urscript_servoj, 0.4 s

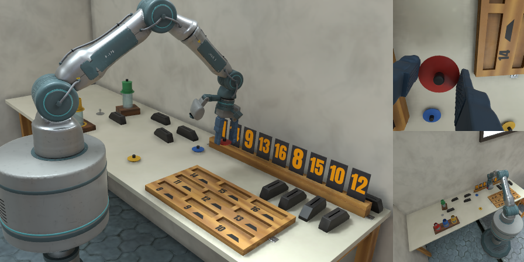R joints 8 49 86 0 53 -89, 620 -88 128, -13 3 -99, -98 17 14, 54. Torso joints 246. Base. Camera -301 -1187 740, 55 75 -37, 81 -58 3
servoj([0.1478, 0.8479, 1.4999, 0.0062, 0.9248, -1.5450])
rq_move(101)
set_torso([0.246])
set_base([0.000, 0.000, 0.0000])

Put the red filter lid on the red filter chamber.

servoj([0.1483, 0.8484, 1.4993, 0.0048, 0.9244, -1.5448])
rq_move(109)
set_base([-0.010, 0.097, -0.0005])
